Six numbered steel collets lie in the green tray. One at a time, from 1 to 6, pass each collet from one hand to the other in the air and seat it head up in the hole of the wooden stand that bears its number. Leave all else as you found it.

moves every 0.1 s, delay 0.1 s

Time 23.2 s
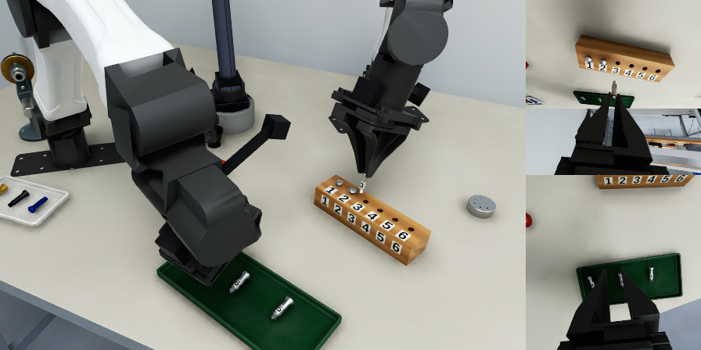C537 R495601357524594525584493446024 L536594378466590472568503426011

R462513502482492515500 L505514504
R469517501484493513500 L502511501
R479517501489494509500 L500507500500501499500
R488515501494497505500 L500504500
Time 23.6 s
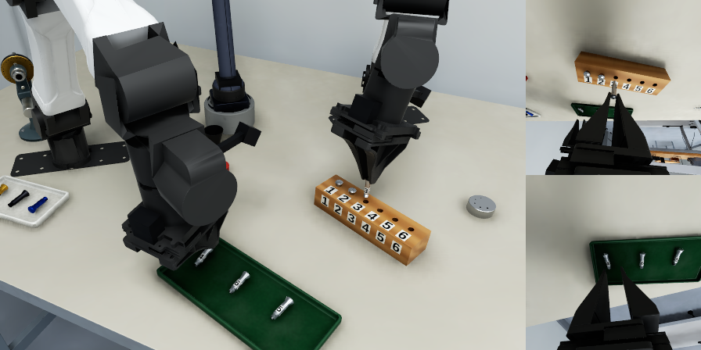C537 R481607358503600503590499457024 L537599380471593477568503426011

R495511501
L500502500
hold
hold
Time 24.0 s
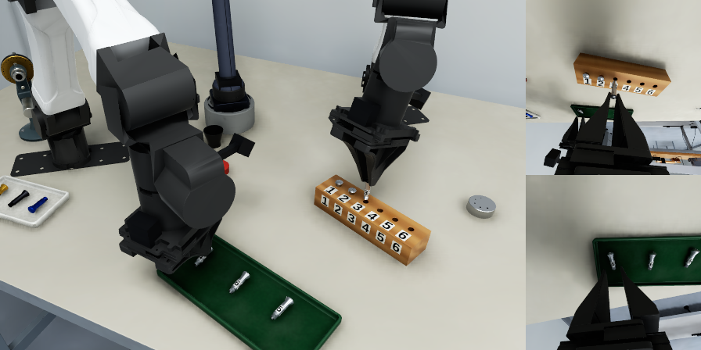C537 R479610358502600501590499457024 L537599380471593477567503426011

hold
L500503499
L500506499
L501508500
L501509500
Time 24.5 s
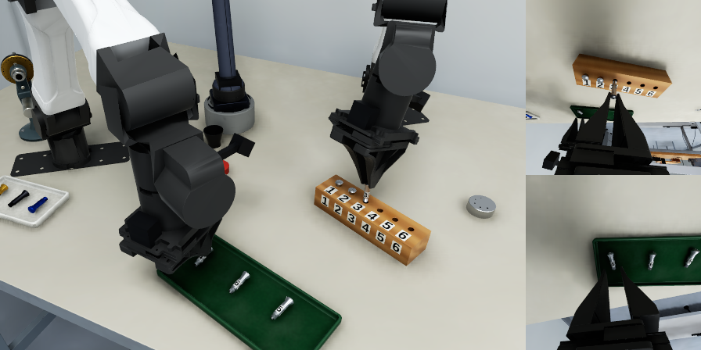C537 R479610358502600501590499457024 L538601380471593477567503426011

hold
L500503500
hold
hold
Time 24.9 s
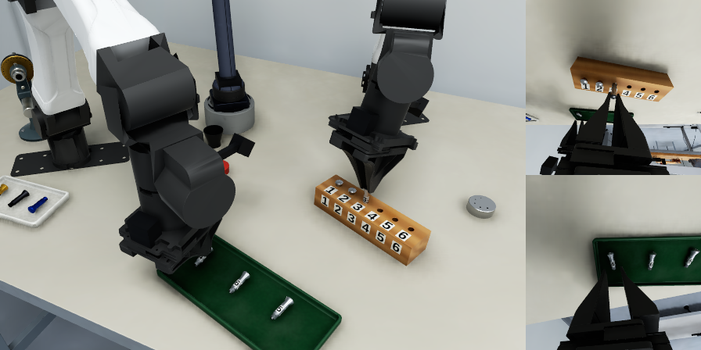C537 R479610358502600501590499457024 L538602380471593477567503426011

R500506500 L500504500
R500512501 L500508500
R500513501500500500500 L500511500
R501511501 L500511500
R501508501 L500509500
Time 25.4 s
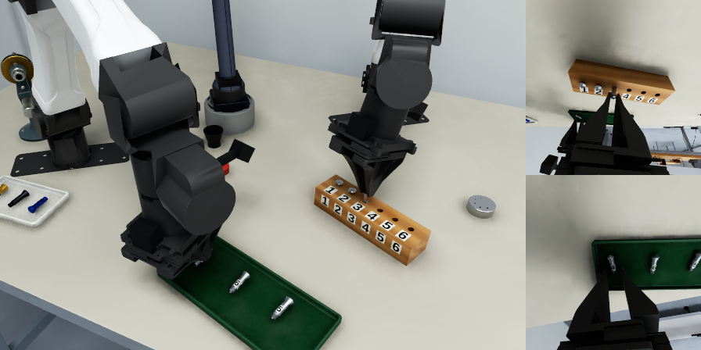C537 R480613359502600501590499457024 L538605380471593477567503426011

R500506501 L500506500
hold
hold
hold
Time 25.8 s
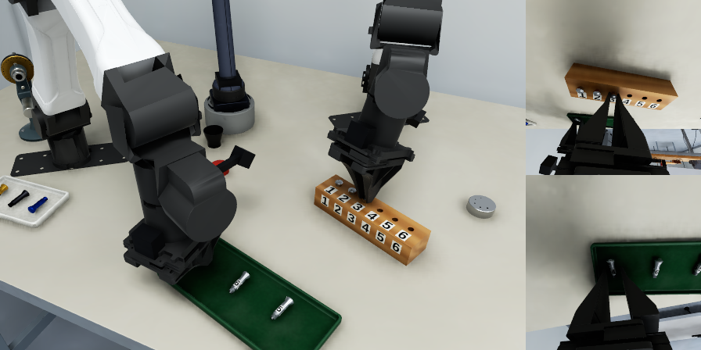C537 R480615359502600501590499457024 L538607380471593477567503426011

R500501500501501500476 L500501500500500500510
hold
R501500501500500500500
hold
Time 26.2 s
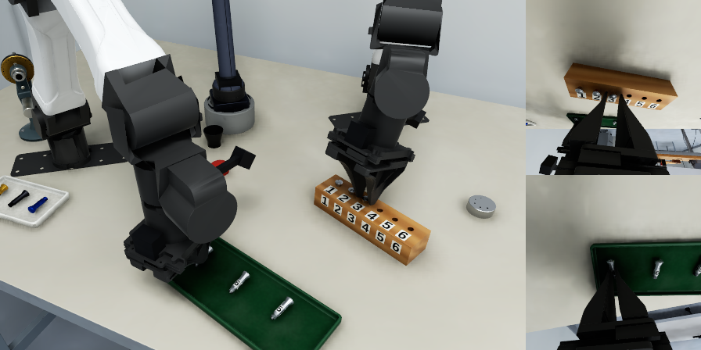C537 R480615359502600502590499457007 L538607380471593477568503426021

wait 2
R502487500502501498500 L499489499497500504500
R507473501505503496500 L497477497492500509500
R520466502511505491500 L492467492486500514500
R533467503517508486500 L488463488482500518503
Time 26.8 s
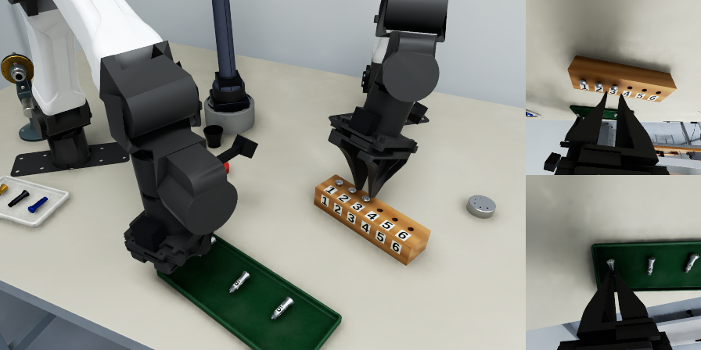C537 R481609359505600506589498455007 L537602379465589471567503426021

R544474503520510483500 L482462483480500521500
R549481504521510482500 L478465481480500521500
R551485503522510482500 L475471476480500521500
R552485503522510482500 L475479474481500520500
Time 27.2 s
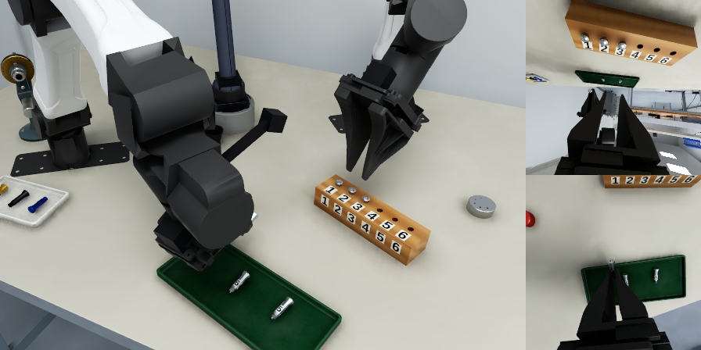C537 R498600360528592528582492444007 L530589373444567451567502426024

R550485503520510484500 L479491478486500514500
R545485504518509486500 L485501485492500507500
R535489503514506489500 L491506490
R523493501510504492500 L494506495
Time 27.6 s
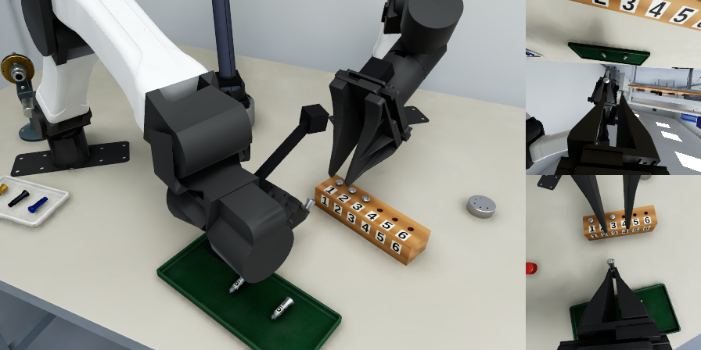C537 R517594361551573545572491431007 L523586365435548442567500425024

R511496500 L497504497
L499502499
hold
R501500500
hold
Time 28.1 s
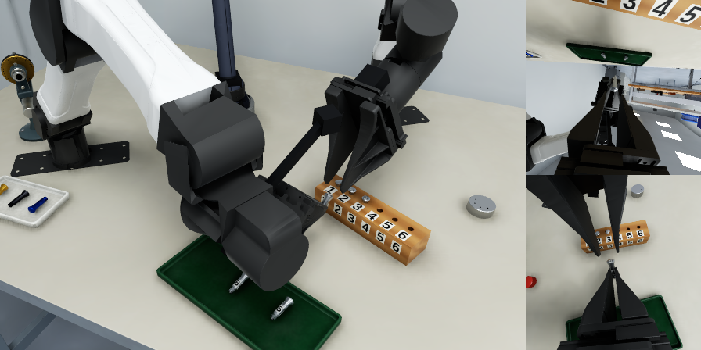C537 R520593361555569547571492430007 L522587364435548442567500425024

L497504497500499501500
L495508495
L495509494
L497506495
hold
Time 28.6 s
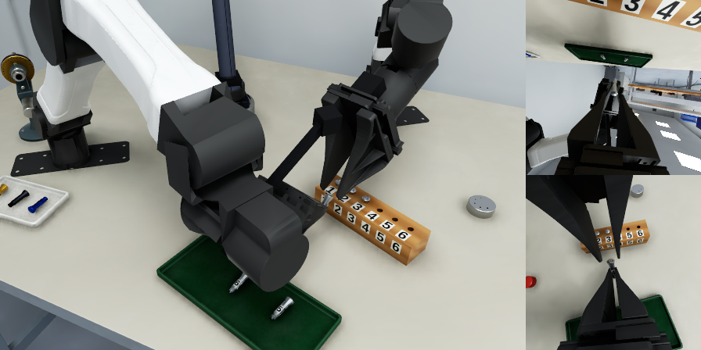C537 R520593361555569547571492430007 L520589363435548441567501426024

hold
hold
L499500500500500500476
hold
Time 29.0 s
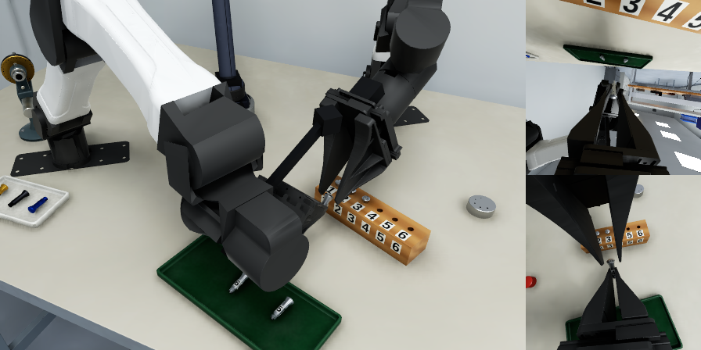C537 R520593361555569547571492430007 L520590363434548442567501426023

L500500499
hold
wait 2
R501500500501500500518
hold
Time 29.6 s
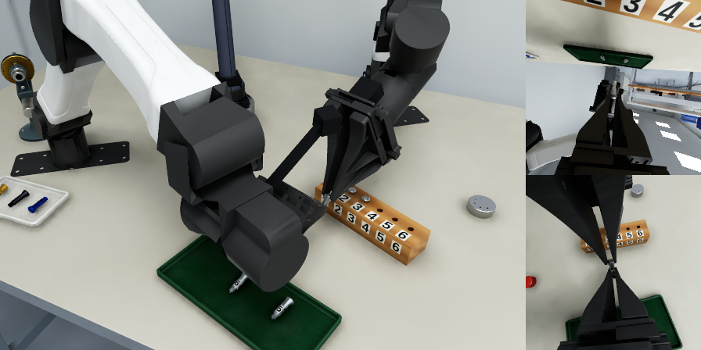C537 R520593361555569547571492430007 L520590362434548442567501426010

hold
hold
R497501497499500500500 L504499503502500498500
R491505491498500502500 L511497509507500493500
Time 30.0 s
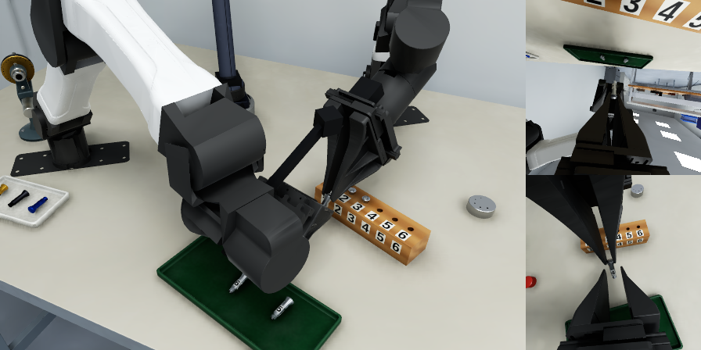C537 R519594361555569547571492430025 L521590363435549442567501426010

R486508486494500506500 L519498514512500487500
R483510480488499511500 L527500517517500482500
R483512478484499515500 L531504518520500479500
R484512477482499516500 L532508519521500478500
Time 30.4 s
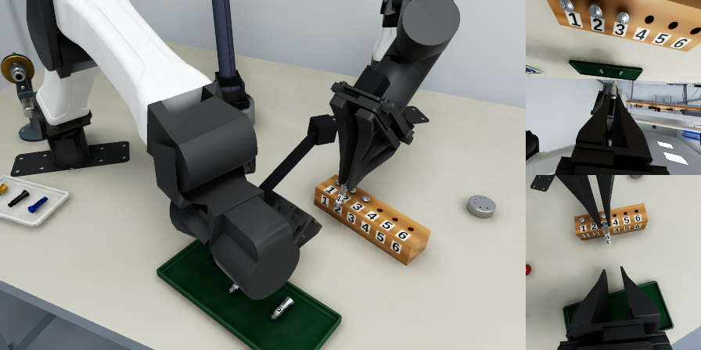C537 R515596355547579540572492431025 L528590367445568451567502426010

R486512476482499516500 L531510518521500479500
R487512474482499517500 L529512517519500480500
R488513474482499517500 L522514513515500485500
R489515475482498517500 L514516507509500491500
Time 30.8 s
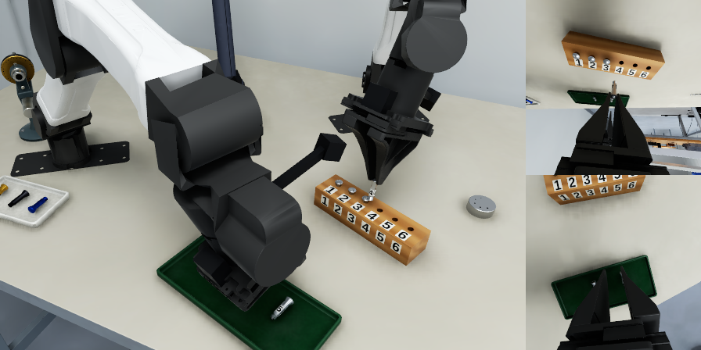C537 R510601346528594520575492434025 L539594374467590472568502427010

R490516479483498515500 L506514503
R492517484485499513500 L502511501
R495516490490500509500 L501508500
R497514494495500505500
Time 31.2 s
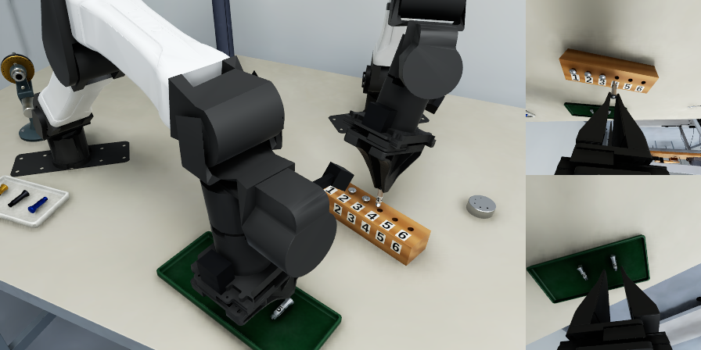C537 R506607339509600500577493437025 L541599375471593477568503427010

R499509498 L500503500
hold
R500503500 L501501500
hold
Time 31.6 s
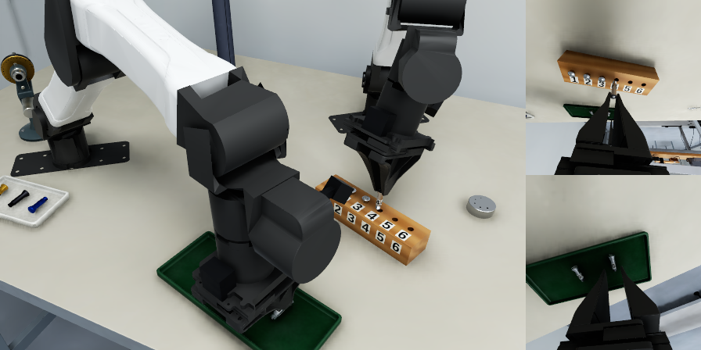C537 R505610338507600498577493437025 L542600375471593477568503427010

hold
L502501499
L503501499
L503502500
L502503500
L501506500
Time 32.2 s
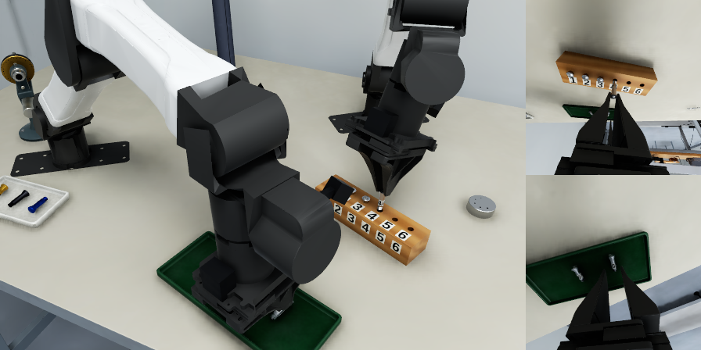C537 R505610338507600498577493437025 L542600375471593477568503427010

L500507499
L500506499
hold
hold
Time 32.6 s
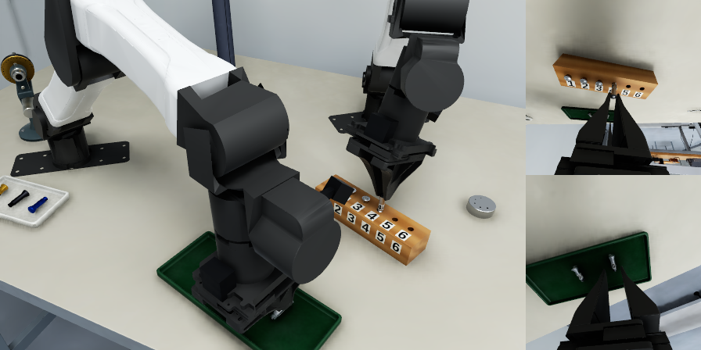C537 R505610338507600498577493437025 L543602375472593477568503427010

hold
R501507499499500500497 L500505500
R501512499 L500509500
R501513499 L501511499
R500510499 L501510499
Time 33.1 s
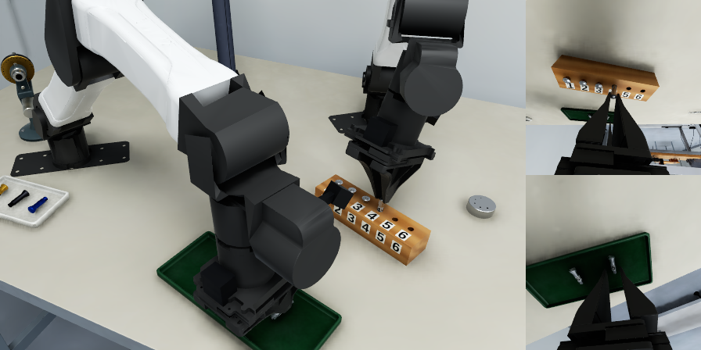C537 R506613338507600497578493437022 L543604375471593477568503427010

R500507499499500500500 L501509499
R500505500 L500506500
R500503499 L500504500
hold
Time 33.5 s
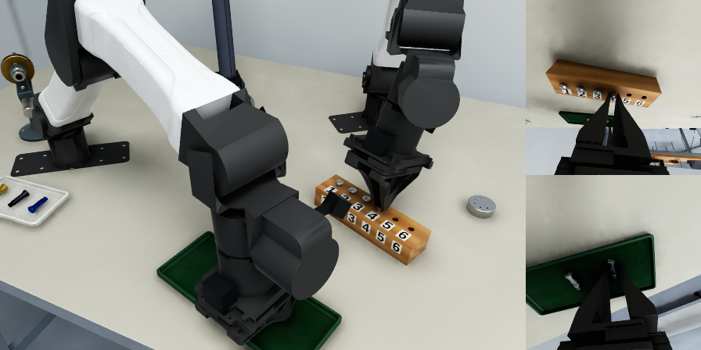C537 R506615338507600496578492437021 L542607375471593477568503427010

hold
R500500500500500500479 L501500500500500499510
hold
hold
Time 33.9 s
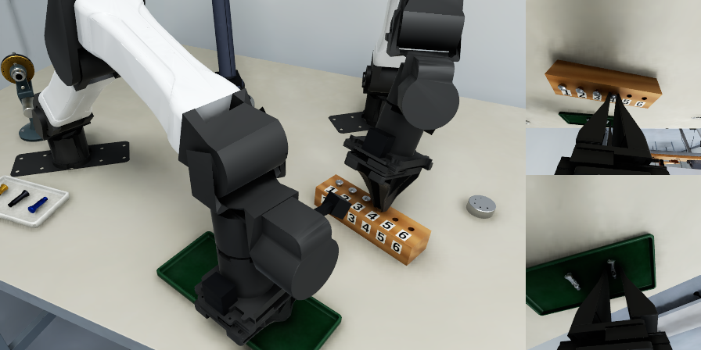C537 R506615338507600497577493437020 L542607375471593477568503427019

hold
hold
hold
R501489501502500498500 L498489498496500504500
R501478504505501495500 L495476497492500508500
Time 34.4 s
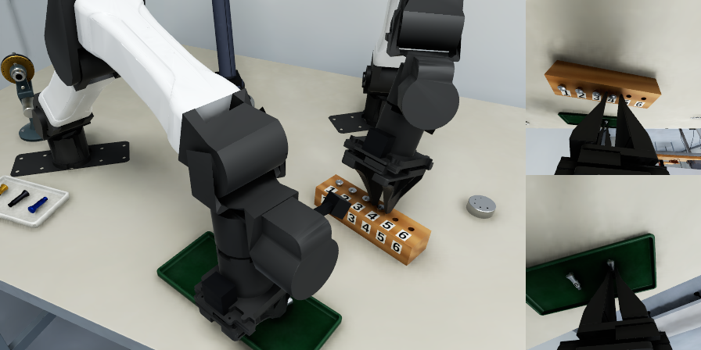C537 R505615338507600497577493437007 L543607375471593477568503427020

R505470511511501490500 L488465495486500514500
R508468517516501485500 L483461493482500518504
R513471524519501482500 L478462490480500521500
R517476529521501481500 L474464488479500522500
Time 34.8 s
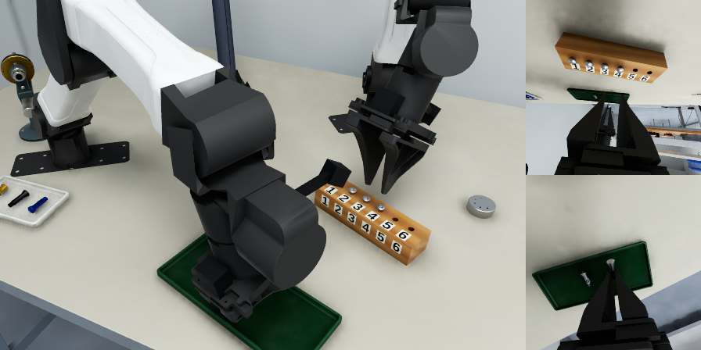C537 R508603344524596515575491434007 L537593372452577458568502426024

R520481532521501481500 L470471485480500521500
R520483533521501481500 L469478483481500520500
R518485530519501483500 L474491484487500514500
R516486528517501485500 L480501487492501508500
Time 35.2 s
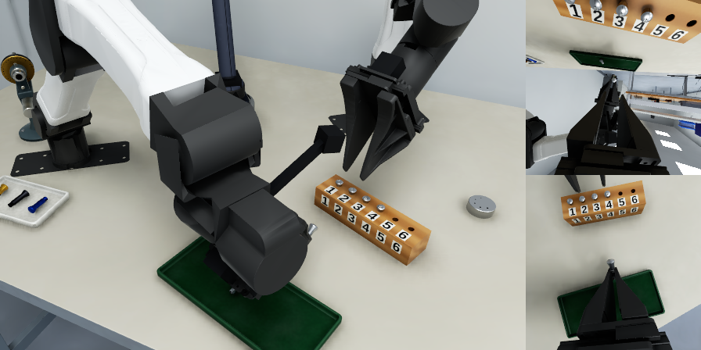C537 R516597355546580538572492431007 L526585367436551443567501426024

R513488521512500489500 L487506492
R509492513508500492500 L492506495
R505495506
R502497503502500498500
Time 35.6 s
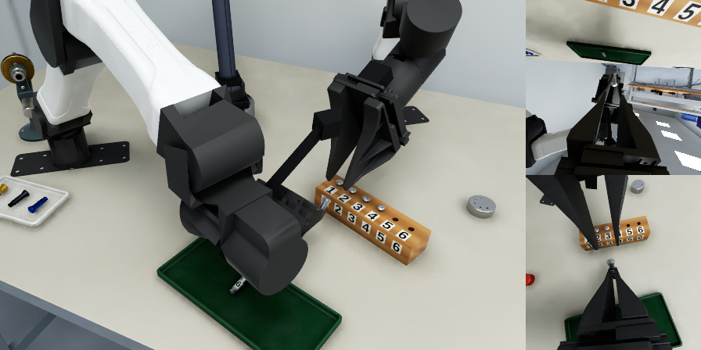C537 R519594361554570547571492430007 L522586364434548442567501425024

R500498501
hold
L499501499
L496506497500499501500
L492511494
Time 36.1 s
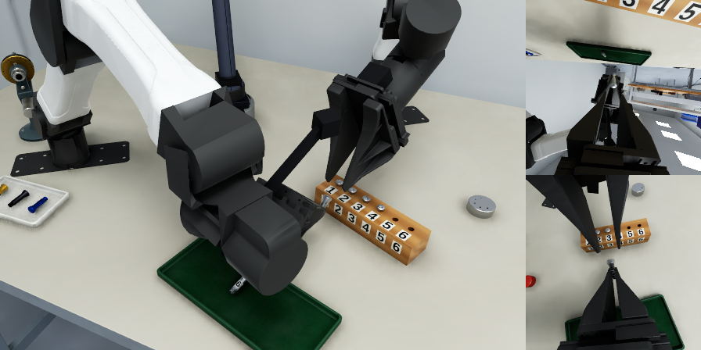C537 R519594361554569547571492430007 L522587364434548442567501425024

L492511494500500501500
L494508496500500501500
hold
L499502499
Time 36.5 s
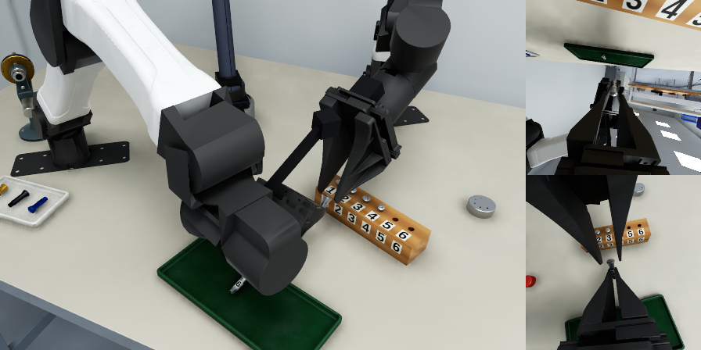C537 R519594361554569547571492430007 L520590362434547442567502426024

hold
L500500500500500500476
L500500500
hold
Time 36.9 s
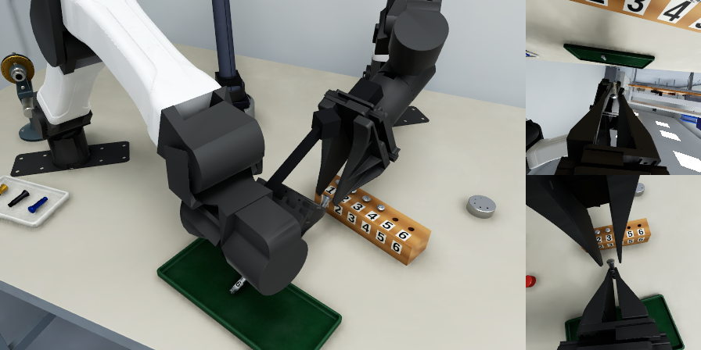C537 R519594361554569547571492430007 L520590362434547442567502426013

hold
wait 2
R501499500500500500517
hold
R500498500
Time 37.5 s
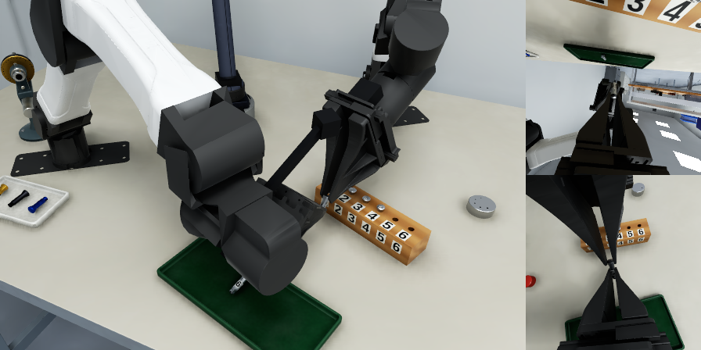C537 R519594361554569547571492430013 L520590362434547442567502426011

hold
R497501498500500500500 L504499503503500497500
R490503492498500502500 L513497509507500493500
R483506487494498506500 L523497513512500487500
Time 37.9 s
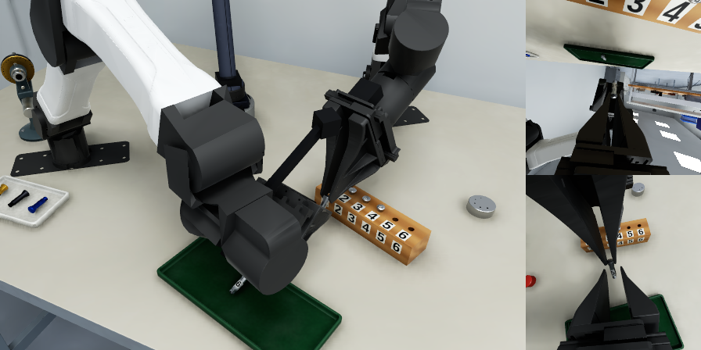C537 R519594361554570547571492430024 L521590363435550443567502426011

R477510483488497511500 L532500513517500482500
R475511483484496515500 L538504511520500479500
R473512485483495517500 L540507509521500478500
R471510486482495517500 L539510508521500478500
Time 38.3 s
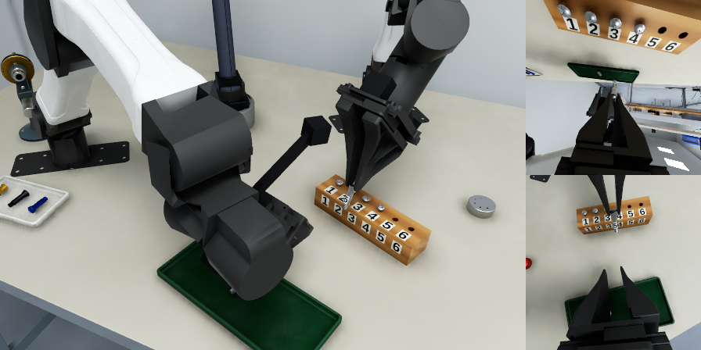C537 R510598355541583537575492434024 L533591367450574456568503426011

R470510486482495517500 L536511508520500479500
R471510487482495517500 L529514506516500484500
R472513488482495517500 L519516503509500490500
R475515490483495516500 L509516501
